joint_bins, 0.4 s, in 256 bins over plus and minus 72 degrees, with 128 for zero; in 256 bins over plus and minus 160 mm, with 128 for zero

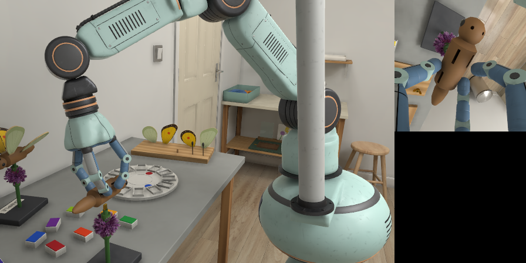R joints -57 35 79 4 72 -128, 245 469 1005, -25 -7 -97, -96 -7 26, 33, tips 0 -37 147, 22 12 145, -6 9 146. Torso joints 274. Base. Camera -196 882 1299, 48 -83 -29, -86 -51 4

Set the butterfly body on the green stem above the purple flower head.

128 129 128 128 127 128 33 128 128 128 128 128 128 128 128 128 128 128 128 128
